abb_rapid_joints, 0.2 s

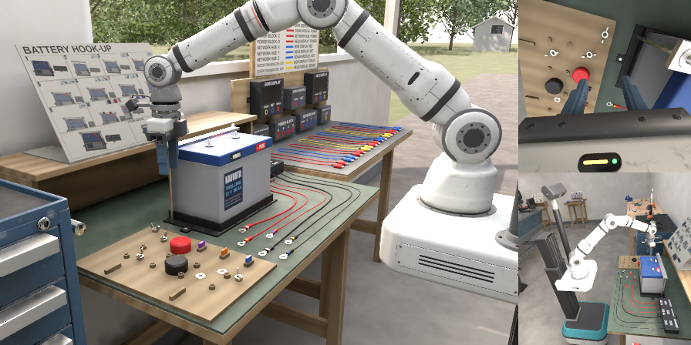R joints -23 46 72 0 62 5, 665 256 188, 0 -1 -100, 32 -95 1, 48. Torso joints 467. Base. Camera -48 1008 487, 50 -82 -30, -85 -52 1
MoveAbsJ [-23.0,45.6,72.2,-0.3,62.4,4.6], vmax, fine, tool0;
g_MoveTo 48.0;
Set_torso [467.2];
Set_base [0.0,0.0,0.0];

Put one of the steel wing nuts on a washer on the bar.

MoveAbsJ [-24.9,50.5,73.2,0.3,56.1,3.1], vmax, fine, tool0;
